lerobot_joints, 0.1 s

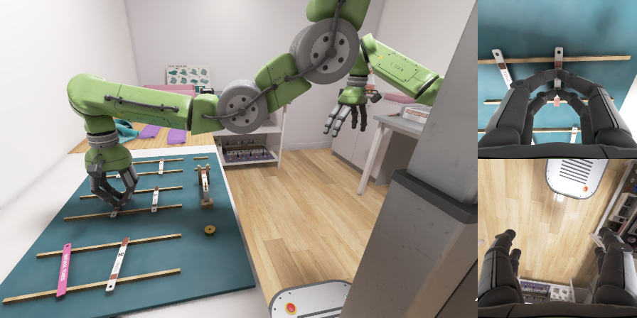R joints -26 -44 71 89 114 155 34, 332 -71 136, 0 0 -100, -28 96 0, 126, tips 18 -74 147, 18 74 147, -18 74 147, -18 -74 147. L joints 77 7 35 56 138 122 -31, 184 656 33, 0 0 -100, 3 100 0, 0, tips 18 6 145, 18 -7 146, -18 -7 146, -18 8 146. Torso joints 756. Base. Camera -317 451 370, 88 -18 -44, -19 -98 2
{"right_j1.pos": -26.5, "right_j2.pos": -44.4, "right_j3.pos": 71.3, "right_j4.pos": 88.6, "right_j5.pos": 113.8, "right_j6.pos": 155.3, "right_j7.pos": 33.9, "right_grip.pos": 100, "right_thumb_x.pos": 18.4, "right_thumb_y.pos": -73.8, "right_thumb_z.pos": 146.7, "right_index_x.pos": 18.4, "right_index_y.pos": 73.7, "right_index_z.pos": 146.7, "right_middle_x.pos": -18.4, "right_middle_y.pos": 73.7, "right_middle_z.pos": 146.7, "right_ring_x.pos": -18.4, "right_ring_y.pos": -73.7, "right_ring_z.pos": 146.7, "left_j1.pos": 77.3, "left_j2.pos": 7.2, "left_j3.pos": 35.4, "left_j4.pos": 55.8, "left_j5.pos": 138.2, "left_j6.pos": 121.7, "left_j7.pos": -31.0, "left_grip.pos": 0, "left_thumb_x.pos": 18.4, "left_thumb_y.pos": 5.7, "left_thumb_z.pos": 145.3, "left_index_x.pos": 18.4, "left_index_y.pos": -7.0, "left_index_z.pos": 145.6, "left_middle_x.pos": -18.4, "left_middle_y.pos": -7.4, "left_middle_z.pos": 145.8, "left_ring_x.pos": -18.4, "left_ring_y.pos": 7.8, "left_ring_z.pos": 146.0, "t1.pos": 756.3, "forward.pos": 0.0, "left.pos": 0.0, "turn_left.pos": 0.0}

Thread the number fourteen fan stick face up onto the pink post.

{"right_j1.pos": -26.4, "right_j2.pos": -44.5, "right_j3.pos": 71.3, "right_j4.pos": 88.7, "right_j5.pos": 113.9, "right_j6.pos": 155.3, "right_j7.pos": 33.8, "right_grip.pos": 100, "right_thumb_x.pos": 18.4, "right_thumb_y.pos": -73.8, "right_thumb_z.pos": 146.7, "right_index_x.pos": 18.4, "right_index_y.pos": 73.6, "right_index_z.pos": 146.7, "right_middle_x.pos": -18.4, "right_middle_y.pos": 73.6, "right_middle_z.pos": 146.7, "right_ring_x.pos": -18.4, "right_ring_y.pos": -73.6, "right_ring_z.pos": 146.7, "left_j1.pos": 77.0, "left_j2.pos": 4.8, "left_j3.pos": 38.3, "left_j4.pos": 57.5, "left_j5.pos": 136.1, "left_j6.pos": 125.1, "left_j7.pos": -32.8, "left_grip.pos": 0, "left_thumb_x.pos": 18.4, "left_thumb_y.pos": -2.8, "left_thumb_z.pos": 140.8, "left_index_x.pos": 18.4, "left_index_y.pos": 7.5, "left_index_z.pos": 138.1, "left_middle_x.pos": -18.4, "left_middle_y.pos": 8.1, "left_middle_z.pos": 138.3, "left_ring_x.pos": -18.4, "left_ring_y.pos": -7.7, "left_ring_z.pos": 138.5, "t1.pos": 756.2, "forward.pos": -0.2, "left.pos": 0.1, "turn_left.pos": 0.0}
